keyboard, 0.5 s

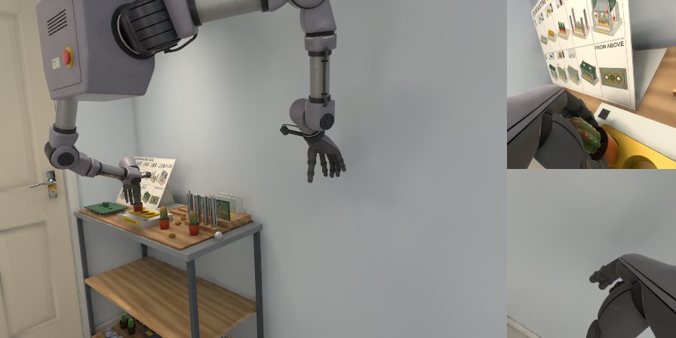R 203 173 995, 0 100 0, 65 0 76, 96, tips 15 -12 123, 26 105 124, 5 106 125, -16 106 122, -40 102 103. L -577 366 1516, 2 100 2, 33 2 -94, 39, tips 15 -19 124, 23 -74 125, 5 -74 125, -13 -68 122, -33 -69 109. Base. Camera 453, -1 14 99, 100 4 0

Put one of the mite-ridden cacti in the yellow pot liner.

L> f19 x15
